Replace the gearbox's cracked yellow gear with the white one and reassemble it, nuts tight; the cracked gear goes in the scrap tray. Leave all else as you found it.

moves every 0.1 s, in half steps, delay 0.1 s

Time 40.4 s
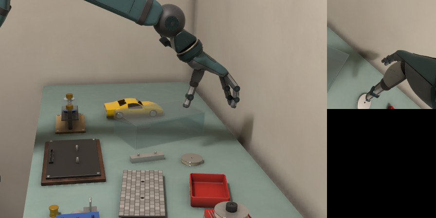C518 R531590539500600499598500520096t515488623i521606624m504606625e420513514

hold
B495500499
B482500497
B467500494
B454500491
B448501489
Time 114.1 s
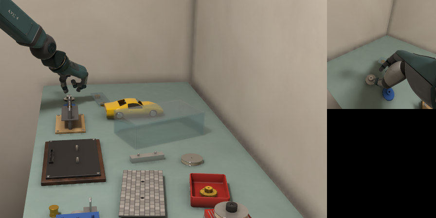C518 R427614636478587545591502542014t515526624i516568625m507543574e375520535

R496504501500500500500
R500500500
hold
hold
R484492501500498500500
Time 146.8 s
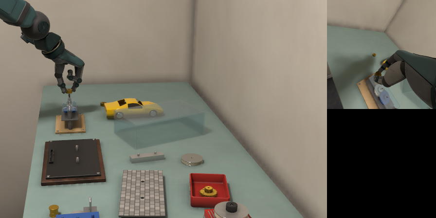C518 R432600595491599512579500561006t516532624i516562625m507545562e366506510

R500502500
hold
hold
R502500502
R502502500
R502506500
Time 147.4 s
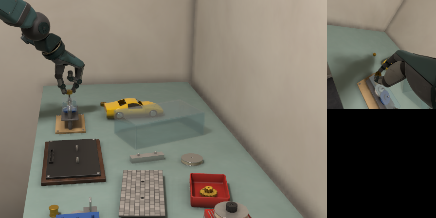C518 R432601595490599511579501561006t516532624i516562625m507545562e366506510

R500510500
hold
hold
hold
R500502500
R500504500
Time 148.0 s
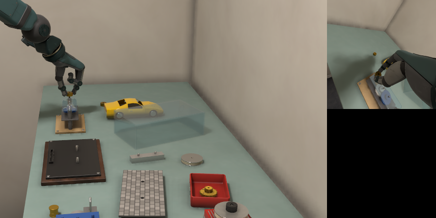C518 R433602595490599511579501561006t516532624i516562625m507545562e367507511

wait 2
R500500500
hold
Rt500505499i500495499
Rt500502500i500498500
Rt500499500i500501500
Rt500497500i500503500
Rt500496500i500504500
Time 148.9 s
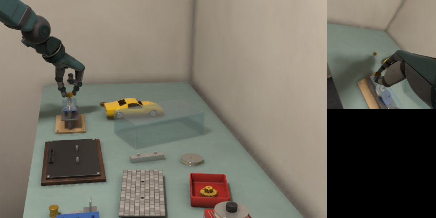C518 R433603595491599511579501561008t516531624i516563625m507545562e367507511

hold
Rt500497500m500499504
Ri500502500m500499506
hold
hold
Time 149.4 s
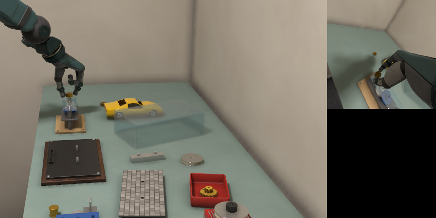C518 R433603595490599511579501561014t516527624i515567625m507544567e367507511

R500498500m500498504
R500490500m499498504
R500482502t500499500
R508474511m500500502
R519472525m500501502
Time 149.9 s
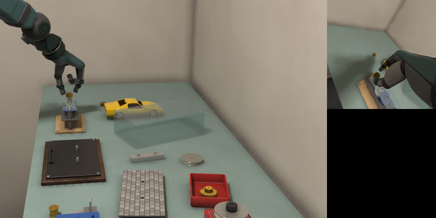C518 R433600595490599512579501561014t515526624i516568626m506542572e366506510

R535486547
R546506565500498500500
R551524572m500501501
R551534570
R549540569
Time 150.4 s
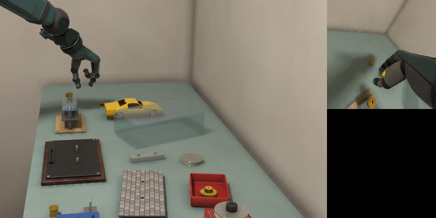C518 R443601610490599511579501562015t515526624i516568626m506543574e374512520

R546546565
R541546558
R532544545
R522536531502498498500
R511528518
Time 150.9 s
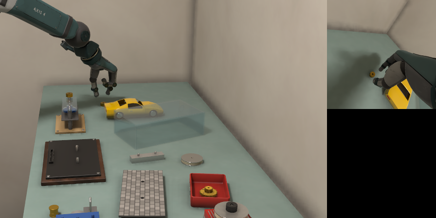C518 R454612625490599511578501562015t515526624i516568626m506543574e386526535

R505514507500500500500
hold
R500500500
hold
R498502500
R496516503
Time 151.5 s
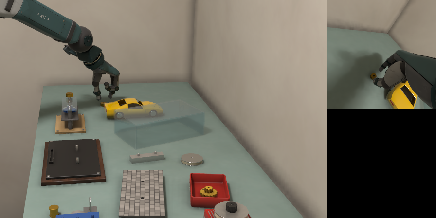C518 R455615626490599511578501562015t515526624i516568626m506543574e388529537

R495530507500498500500
R495530507
R497520505
hold
R498502500
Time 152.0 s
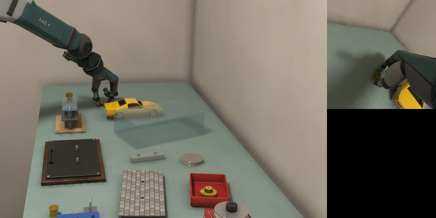C518 R454621628490599511578501563015t515526624i516568625m506543574e389532539

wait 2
R500502500500500500500t500504500i500495500
hold
Rt500504500i500495500
Rt499504500i500494500
Ri500494500
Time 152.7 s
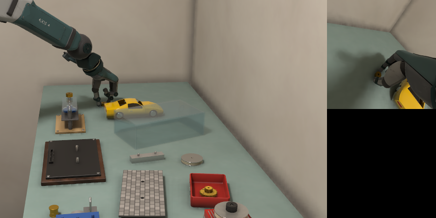C518 R454621628490599511578501563010t516529624i515565626m506543574e389531539

Rt500503500i501493499
Rt501502499i501495498
Rt501506498i501492497m500500498
Rt501508497m500500497
Ri501493498m500500497
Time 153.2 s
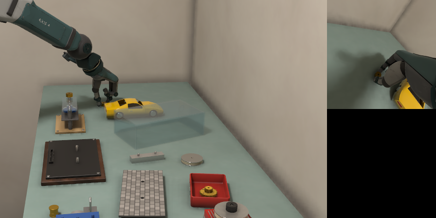C518 R454621628490599511578501563007t515530624i516561625m506544574e389531539

Rt500508498m500500497
Rm500500497
Rm500500497
R498496500
R498490500m500500497
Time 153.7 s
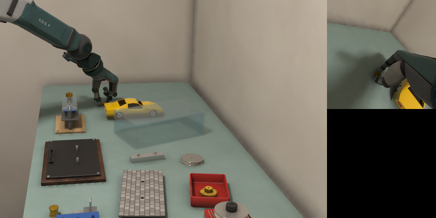C518 R454621628490599511578501563006t516531624i516561625m506544569e389531539

R499472496
R498452488
R496438466500504500500m500500497
R491434439500506500500
R485440415500508500500
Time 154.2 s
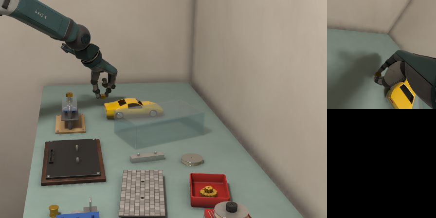C518 R453612624490599511578501562006t516531624i516561625m507544566e386526535

R481450406500508500500m500501498
R478462398500510500500
R475470395498510500500
R471476395498510500500
R467484396498510500500
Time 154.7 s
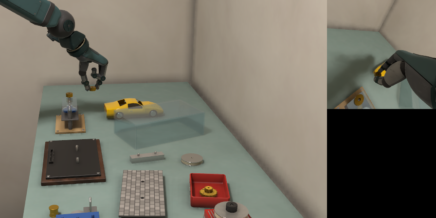C518 R448599599491599513583500556007t516531624i516561625m507545563e375511516

R466492398498510500500
R466498402498510500500
R469506418498508500500
R475514439498506502500
R486518464498504502500
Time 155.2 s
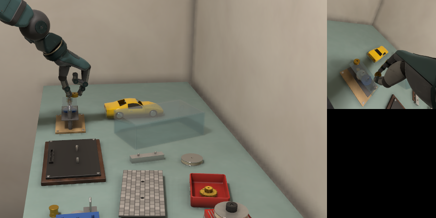C518 R439597574493599514588500548007t516531624i516561625m507545562e361503500

R497518484
R501512496
hold
hold
R500500500
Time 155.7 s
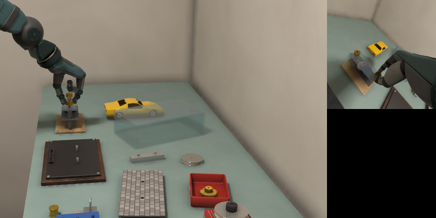C518 R437601570492599513589501546007t516531624i516561625m507545562e359503499

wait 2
R500502500
R502506500
R500510500
R500508500
R500504500
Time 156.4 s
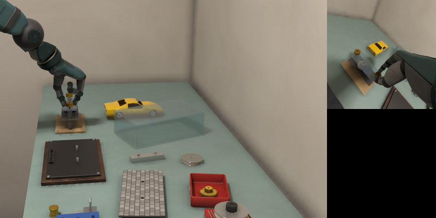C518 R437602570492599513589501546007t516531624i516561625m507545563e360503499

hold
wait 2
R500502500
R500504500
hold
hold
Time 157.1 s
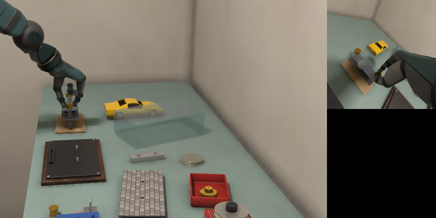C518 R437603570492599513589501546007t516531624i516561625m507545562e360503499

Rt500505499i500495499m500500501
Rt500503499i500497499m500499502
Ri500498499m500500502
Rt500501500i500499500m499500500
Rt500499500i500501500m500501499
Rt500497500i500503500
Rt500496500i500504500
Rm500500499
Rt500499500i500503500m500498503
Rt500499500i500502500m500499504
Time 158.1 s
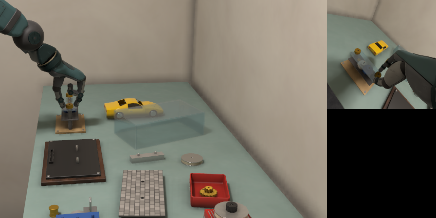C518 R437603570492599513589501546014t515527624i515566626m507545563e360503499

R500498500500498498500m500500506
R498484500502494489500m500499504
R497472496503490483500m500498505
R498474486502486477500m500499504
R502484477501486473500m500499503
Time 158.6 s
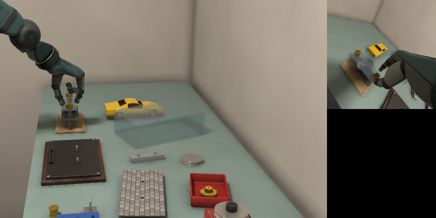C518 R437600569498599514586494550014t515526624i515568626m507543569e358502497

R505490473501488471500m500500502
R505490473499490474500m499501502
R503494483499494482500
R501498494
hold
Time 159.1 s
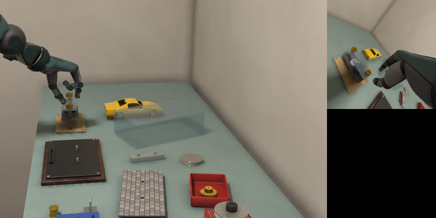C518 R439597564519597515577475558014t515526624i515568626m506543573e352502492

hold
Ri500501500
Rt515504501i500507501m500500505
Rt539524492i500535497m499510532
Rt550544477i506561483m498553551
Rt537558461i509560476m498597531
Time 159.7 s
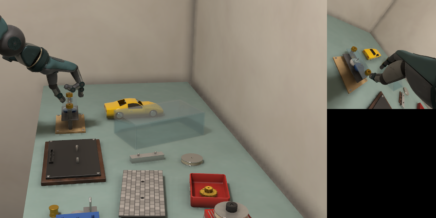C518 R439597563520597515577475558015t541537623i515588626m505545593e352502492

Rt504560455i508539478m500599497
Rt490539469i506516487
Rt488518487i503507493m501514491
Rt497500502i499493506m500495504
Rt497487509i492464523m499455520
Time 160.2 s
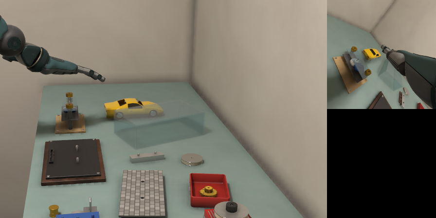C518 R439597563520597515577475558027t560602575i525640601m505647608e352502492

Rt489473513i492429527m500413500
Rt477461508i494424516m502408464
Rt467454496i499440501m502441453
Rt475467494i501473497
Rt484480496i500492498
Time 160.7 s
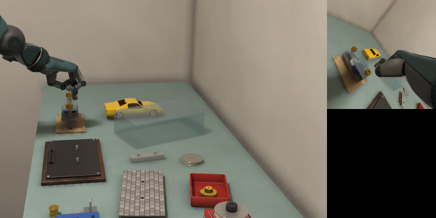C518 R439597563520597515577475558000t533557585i516554626m506545584e352502492

Rt494496497i500498500m500499494
R500502500t497498498i500497499m500499495
R500512500t498498499i500497499
R500522500t499498499i500498500
R500526500
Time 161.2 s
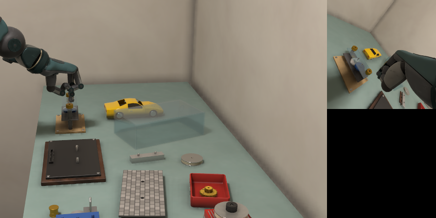C518 R439599563520597515577475558000t521545581i517549625m506543575e352502493

R500524500i500499500
R500518500
R500510500
R500504500
hold
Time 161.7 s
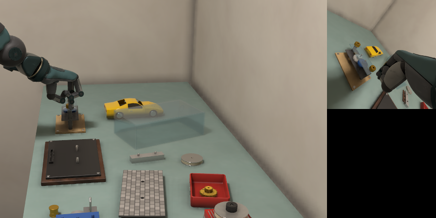C518 R439603563520597515577475558000t521544581i517548625m506543574e356502495

hold
R475500506500494500500
R452500517500488500500
R465500533500488500500
R494500546500490500500
R518502542
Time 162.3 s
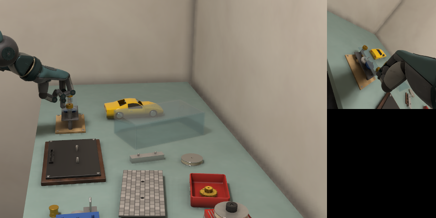C518 R433603567519597516573475563000t521544581i517548625m506543574e354502494

R527500526500500500500i500502501
R532500507500504502500
R531500492500506500500i499503501
R522500478502508500500i499502501
R509500470500508500500
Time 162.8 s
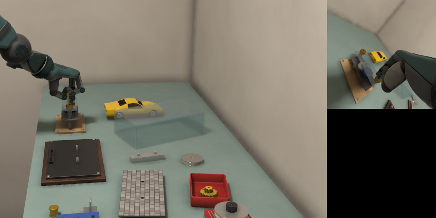C518 R439603572519597516574476563000t521544581i517548625m506543574e359503499

R494500467
R481500471
R464500482500498500500i500499500
R457500497500494500500i501496499
R472500523500492500500i500498499
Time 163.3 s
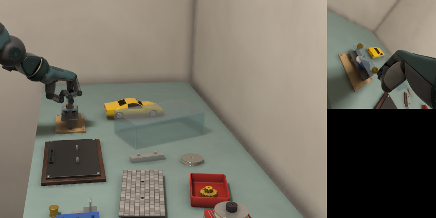C518 R437603565519597515576475561000t521544581i517551626m506543574e355502495

R494500546500492500500i500497499
R516502542
R527500526
R532500507500504500500
R531500492500506500500i499503501
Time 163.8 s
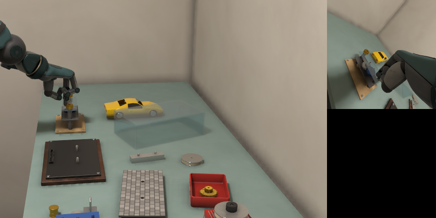C518 R436604572518597516572475564000t521544580i518545624m506543574e358502498

R522500478500506500500i500503501
R511500470500506500500
R494500467500506500500
R481500471i500499500
R464500482500498500500i500498499
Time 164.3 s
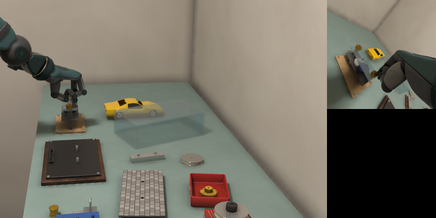C518 R440604567519597515576475560000t521544580i517551625m506543574e358502497

R455500498500494500500i500497499
R470500524500490500500
R496500543500490500500i500498500
R518502542i500499500
R527500526500500500500
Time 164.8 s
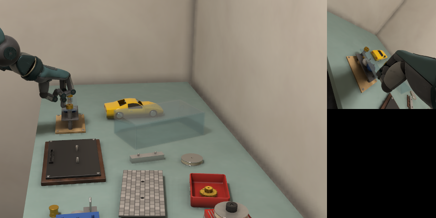C518 R433604569519597516573475564000t521544580i518545624m506543574e355502496

R532500509500504500500
R531500492500506500500i499504501
R522500478500508500500i500503501
R509500470500506500500i500501500
R494500468500506500500i500502501
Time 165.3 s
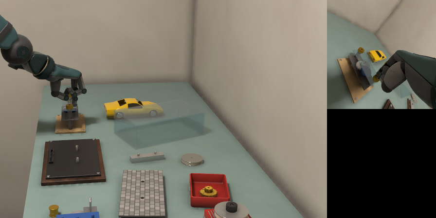C518 R440604571519597516575476562000t521544580i517550625m506543574e359503499

R483500471
R464500482500498500500i500497499
R455500498500492498500i501494498
R470500524500490500500
R494500546500492500500
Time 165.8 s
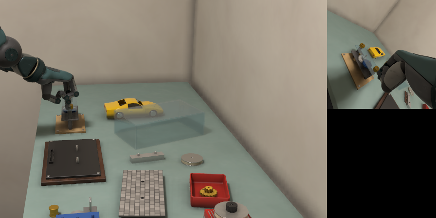C518 R434604565519597516575475562000t521544580i517550625m506543574e354502494

R518502542i500498500
R527500526
R530498509500504500500i500501500
R531500492500506500500i499503501
R522500478500508500500
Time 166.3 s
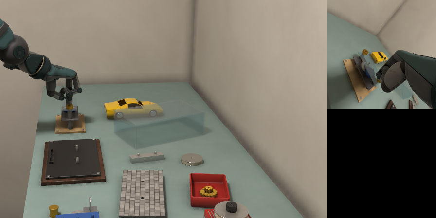C518 R437604573518597516573475564000t521544580i518545624m506543574e359503499

R511500468500506500500i499503501
R497500462500506500500
R489500461500506500500i500499500
R491500473
Ri500498500
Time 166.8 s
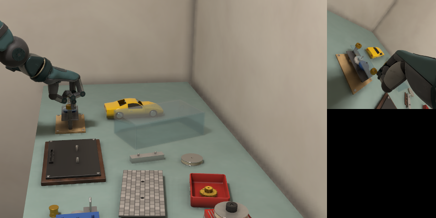C518 R439604565519597515577475559000t521544580i517550625m506543574e357502496

hold
hold
R474498505500494500500
R454500514500490500500
R467500530500490500500
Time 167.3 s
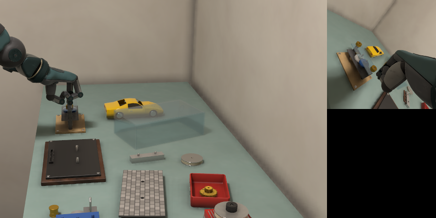C518 R437604564519597515576475560000t521544580i517547624m506543574e355502495

R496500545500490500500
R518502542
R525500526500500500500i500502501
R530500507502504500500
R531500492502506500500i499503501
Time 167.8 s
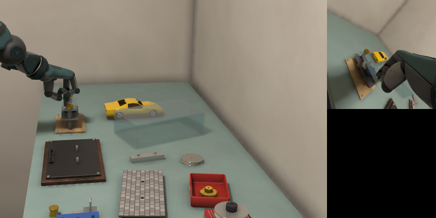C518 R436604572518597516572476565000t521544580i518545624m506543574e358503498

R522500478500508500500i499503501
R511498470500508500500
R496498466
R483500471i500498500
R467502486500498500500
